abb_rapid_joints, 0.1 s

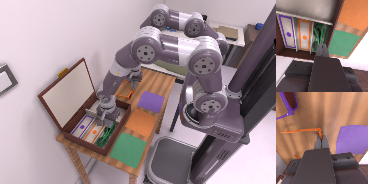R joints -12 57 13 95 -1 15 93, 455 -107 42, 1 0 -100, -98 -18 0, 6. L joints 11 25 49 80 -1 25 -100, 434 262 110, 1 1 -100, -100 0 -1, 2. Torso joints 745. Base. Camera 160 667 813, 23 -67 -70, -93 -37 5
T_ROB_R: MoveAbsJ [-11.9,56.8,13.0,94.6,-1.1,15.2,92.5], vmax, fine, tool0;
T_ROB_R: g_MoveTo 6.4;
T_ROB_L: MoveAbsJ [10.9,24.7,49.4,80.3,-0.7,25.0,-100.1], vmax, fine, tool0;
T_ROB_L: g_MoveTo 2.0;
Set_torso [745.4];
Set_base [0.0,0.0,0.0];

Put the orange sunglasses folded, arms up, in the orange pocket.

T_ROB_R: MoveAbsJ [-11.9,56.1,13.0,95.1,-1.0,15.4,92.5], vmax, fine, tool0;
T_ROB_R: g_MoveTo 4.1;
T_ROB_L: MoveAbsJ [10.8,24.4,49.4,80.5,-0.4,25.3,-99.8], vmax, fine, tool0;
T_ROB_L: g_MoveTo 6.0;
Set_base [-0.1,0.0,0.0];
